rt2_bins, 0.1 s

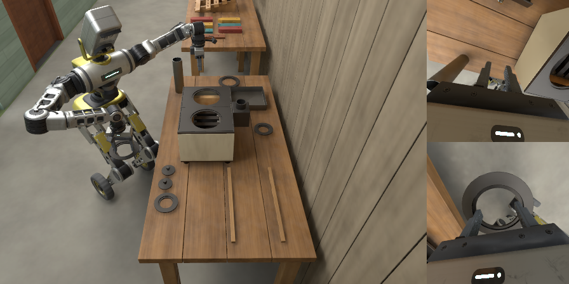R 357 -165 64, 0 0 -100, -71 -71 0, 71. L 331 398 256, 1 -1 -100, 74 -68 1, 30. Base. Camera 1371 -657 1065, -49 55 -68, 75 66 -1

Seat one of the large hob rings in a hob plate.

0 128 128 128 128 128 128 82 128 128 128 128 128 128 186 128 128 128
